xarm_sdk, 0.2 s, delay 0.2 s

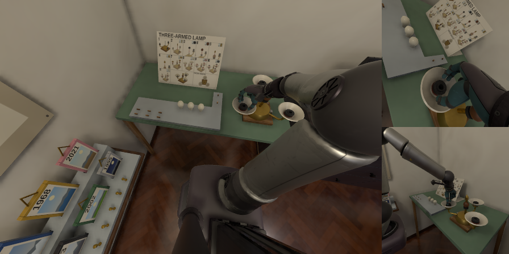R 475 -52 919, 0 0 -100, 81 59 0, 48, tips 15 15 124, 24 77 126, 6 79 126, -10 40 66, -22 39 60. Base. Camera 7 163 1427, 49 7 -87, 14 -99 0
arm.set_servo_cartesian([474.8, -52.3, 918.7, -179.9, 0.2, 126.1])
arm.set_gripper_position(425)
arm.move_thumb(15.3, 14.9, 124.5)
arm.move_index(23.6, 77.4, 125.8)
arm.move_middle(6.1, 78.5, 125.7)
arm.move_ring(-10.2, 40.1, 65.8)
arm.move_little(-21.7, 39.2, 59.7)
base.move(0.0, 0.0, 0.0)

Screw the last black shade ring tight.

arm.set_servo_cartesian([474.6, -52.1, 904.7, -179.8, 0.1, 127.8])
arm.set_gripper_position(317)
arm.move_thumb(15.8, 25.0, 122.9)
arm.move_index(23.1, 71.1, 124.7)
arm.move_middle(6.1, 71.6, 124.1)
arm.move_ring(-9.7, 40.2, 64.7)
arm.move_little(-21.1, 39.3, 58.7)
base.move(0.0, 0.1, 0.0)
